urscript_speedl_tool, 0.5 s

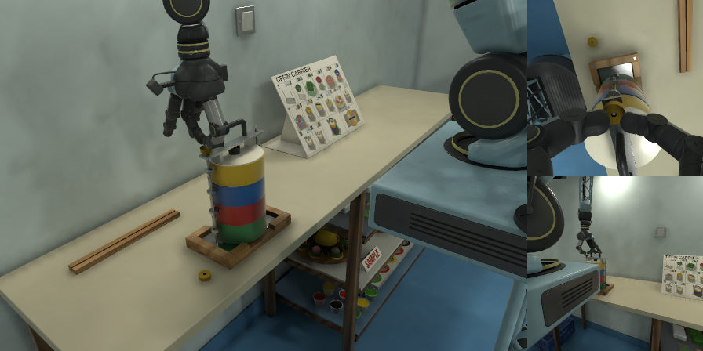R -134 320 797, 1 100 0, -60 1 80, 10, tips 0 -17 158, 30 116 165, 0 15 159, -30 120 161. Base. Camera 592, -2 45 89, 100 4 0

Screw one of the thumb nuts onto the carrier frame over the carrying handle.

speedl(in_tool([0.002, -0.001, 0.000, -0.01, 0.00, -1.82]), a=5)
rq_move(237)
set_thumb([0.000, 0.000, 0.000])
set_index([0.000, 0.004, -0.002])
set_middle([0.000, 0.000, 0.000])
set_ring([0.000, 0.000, 0.000])
set_base([0.000, 0.000, 0.000])
